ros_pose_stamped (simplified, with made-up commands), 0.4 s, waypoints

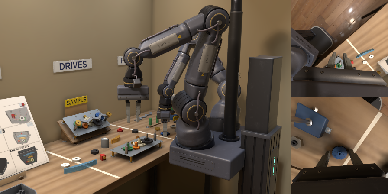R 355 -79 13, 0 0 -100, -54 84 0, 62. L 181 401 221, 0 0 -100, 74 68 0, 23. Camera -516 1254 524, 59 -78 -20, -80 -60 0
right_pose: {position: {x: 0.3547, y: -0.0793, z: 0.0127}, orientation: {x: 0.281, y: -0.960, z: 0.000, w: 0.002}}
right_gripper: {position: 0.0619}
left_pose: {position: {x: 0.1811, y: 0.4006, z: 0.2208}, orientation: {x: 0.401, y: 0.916, z: 0.000, w: 0.003}}
left_gripper: {position: 0.0228}

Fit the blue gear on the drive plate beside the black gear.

right_pose: {position: {x: 0.3549, y: -0.0784, z: 0.0132}, orientation: {x: 0.281, y: -0.960, z: 0.001, w: 0.002}}
right_gripper: {position: 0.0069}
left_pose: {position: {x: 0.1813, y: 0.4006, z: 0.2207}, orientation: {x: 0.401, y: 0.916, z: 0.000, w: 0.003}}
